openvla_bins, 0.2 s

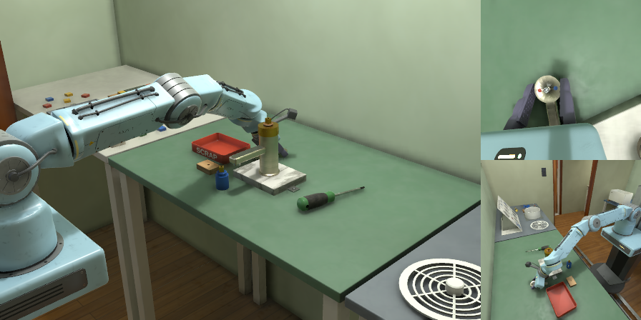R 122 -22 1632, 59 62 52, 36 38 -85, 39. Base. Camera 680, -4 -91 -42

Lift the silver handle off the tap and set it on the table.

128 130 129 128 128 128 105 128 128 128
